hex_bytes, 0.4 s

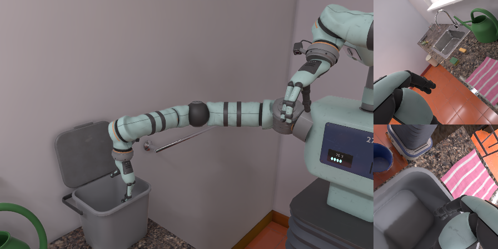R -218 523 843, -51 80 31, 54 59 -60, 79, tips 13 -8 104, 18 82 106, 4 85 105. L 238 197 615, 0 100 0, 72 0 70, 81, tips 13 10 103, 18 -89 104, 3 -89 105. Camera 1635, 0 34 94, 100 0 0

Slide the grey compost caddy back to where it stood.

83E9327178008007FF04E8008008008008008008008008007FA8037FF8008007FF000800800800800800800800800800
